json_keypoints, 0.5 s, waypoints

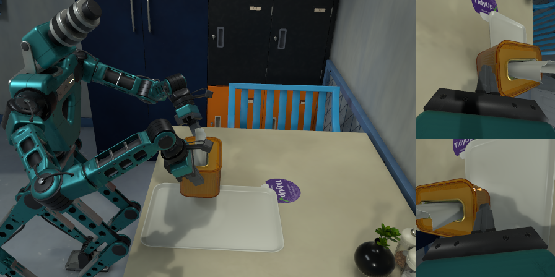R 564 -324 118, 40 31 -86, 16 -95 -27, 0. L 560 -108 113, 45 -51 -74, -22 -86 46, 0. Camera 626 -1229 783, -3 86 -50, 100 5 2
{"right": {"points": [516.0, -361.7, 221.3, 562.0, -314.6, 120.4, 565.2, -333.6, 115.0]}, "left": {"points": [506.4, -46.7, 201.7, 557.9, -116.1, 117.8, 562.2, -98.9, 108.6]}}

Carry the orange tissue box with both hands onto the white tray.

{"right": {"points": [557.2, -461.1, 205.8, 602.1, -409.2, 106.9, 606.2, -428.1, 100.9]}, "left": {"points": [542.6, -151.9, 181.7, 591.8, -230.9, 105.3, 596.8, -214.9, 94.5]}}
